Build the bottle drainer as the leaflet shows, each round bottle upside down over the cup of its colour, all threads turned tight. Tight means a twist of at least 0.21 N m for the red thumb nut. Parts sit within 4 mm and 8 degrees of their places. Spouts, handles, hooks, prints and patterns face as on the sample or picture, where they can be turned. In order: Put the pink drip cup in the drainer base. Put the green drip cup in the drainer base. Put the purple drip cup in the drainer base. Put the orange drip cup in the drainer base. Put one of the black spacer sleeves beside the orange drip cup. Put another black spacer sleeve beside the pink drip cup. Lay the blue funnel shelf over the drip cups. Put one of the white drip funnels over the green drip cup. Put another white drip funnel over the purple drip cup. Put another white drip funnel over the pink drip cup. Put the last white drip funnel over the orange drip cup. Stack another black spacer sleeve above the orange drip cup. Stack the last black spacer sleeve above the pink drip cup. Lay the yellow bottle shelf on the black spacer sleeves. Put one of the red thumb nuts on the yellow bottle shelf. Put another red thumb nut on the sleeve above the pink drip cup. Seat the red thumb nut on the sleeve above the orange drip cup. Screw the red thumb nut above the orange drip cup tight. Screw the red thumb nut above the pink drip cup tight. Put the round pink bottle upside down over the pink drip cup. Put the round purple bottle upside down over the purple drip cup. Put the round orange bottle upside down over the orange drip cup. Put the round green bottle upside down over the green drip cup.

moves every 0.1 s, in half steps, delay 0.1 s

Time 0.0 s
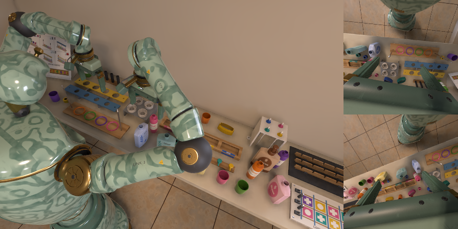C548 R490627365500600500416501554110e524603310 L429639407501600500416501554110e364593438

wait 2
L503500500501500498500
L509502501501500496500
R498498499 L513502502501500491500e499502502
R498498499 L519502504501500488500e494500501
L525502506503502485500e497500500
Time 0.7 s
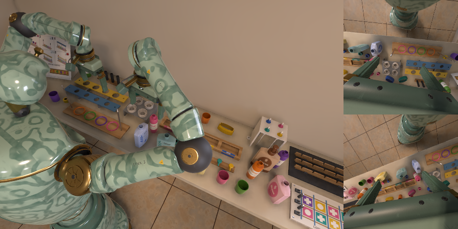C548 R490627365500600500416500554110e524603310 L431639408505600501416504554110e364594439

L533500509504502481500e496502502
L539500511503504478500e495504504
L543498511506506475500e494506505
L550494513506506470500e494506505
L557488513508508464500e494506505
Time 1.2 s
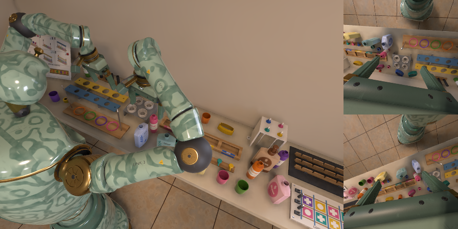C548 R489627365500600500416500554110e524603310 L442639411525597504421518558110e363595439

L561484514511512461500e494508505
L564476514515516459500e494508505
L568468511517520456500e494508505
L569458507519524452500e494508505
L568450501523528450500e489510509
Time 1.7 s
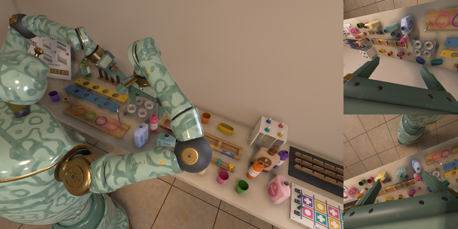C548 R490627365500600500416500554110e524603310 L459633414560580509441537572110e362596440

L562442495526532450500e490510507
L556432486531538446500e490510507
L547428475535542444500e490512507
L535426461539544445500e491514509
L520426448544548445500e489514509
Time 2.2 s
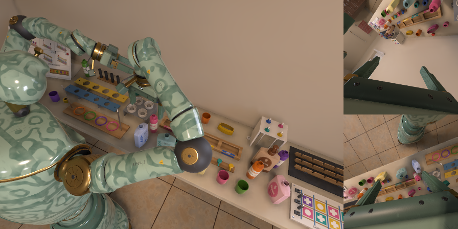C548 R489627365500600500416500554110e524603310 L475616411591541499488530595110e360598442

L505430435548552446500e490512507
L488440423552554448500e489514509
L473448424556554449500e489516509
L459452441558548450500e479516509
L445458461560542450500e467514508
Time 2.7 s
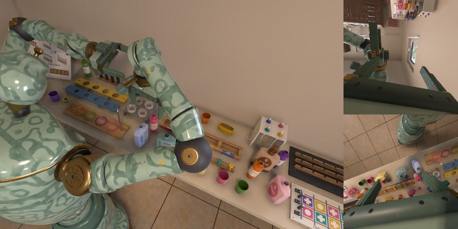C548 R490627365500600500416500554110e524603310 L473600393593504463537476590110e357601444

L438472473561538452500e463512508
L435494478566536459500e464512506
L434516485567534464500e464514506
L436536494570532471500e465514504
L438552505571530479500e466512503
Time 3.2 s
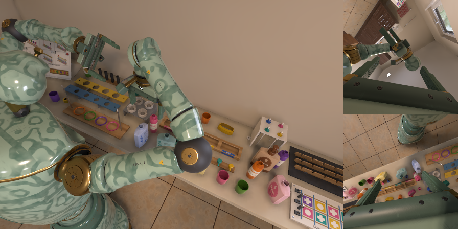C548 R489627365500600500416500554110e524603310 L456598386575503434540418541110e347604445

L440566519572526485500e466510500
L444576534571522489500e466512500
L446582548571520497500e468512500
L449584562569516503500e471506496
L452580574566512508500e471506496
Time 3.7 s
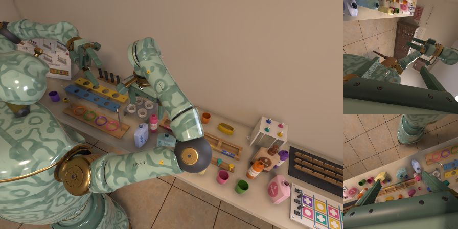C548 R489627365500600500416500554110e524603310 L440618395562542434533410473110e338608446

L450576584563508511500e473508496
L449570592558504515500e471510496
L448560593554502517500e473508496
L447550595550498519500e479506495
L447542595547494521500e476508495
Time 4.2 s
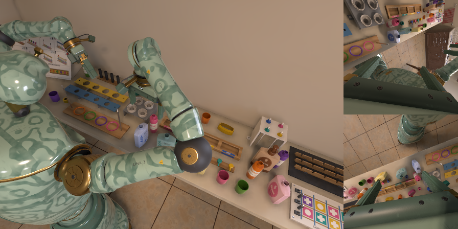C548 R489626365500600500416500554110e524603310 L427637419551578464539441429110e329611445

L448534591539492521500e479506495
L448524583535490520500e479506495
L448518576533488519500e482504494
L451514568529488518500e483506496
L454510561526490516500e486504495
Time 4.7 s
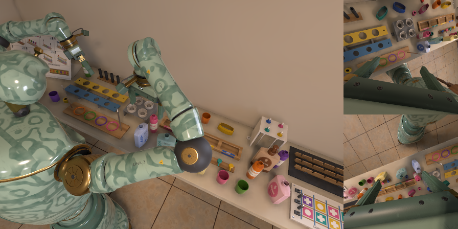C548 R489627365500600500416500554110e524603310 L413645442537593497553476419110e323613443

L457506553521490515500e488504496
L461502544518488513500e488504496
L467500536515490510500e492502497
L475500529511492508500e494504498
L479500522508494506500
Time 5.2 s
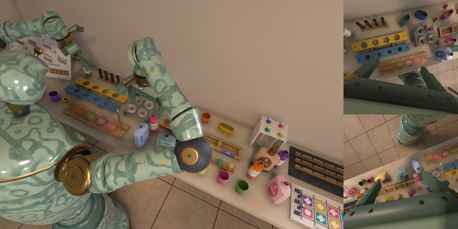C548 R489627365500600500416500554110e524603310 L402646454526595515562496422110e319615442

L485500514505496503500
L493498507503498502500
hold
hold
hold
